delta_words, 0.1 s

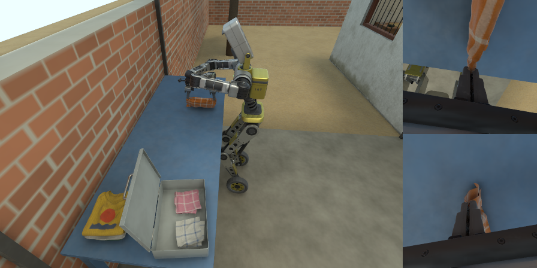R -127 897 1552, -13 99 6, 15 -5 99, 2. L 97 897 1519, 14 99 2, 15 -4 99, 2. Base. Camera 1013, -1 65 76, 100 1 0

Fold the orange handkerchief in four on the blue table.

R left 2 down 12 near 24 tipaway 1 open 2 L left 3 down 12 near 24 tipaway 0 open 3 B500500500
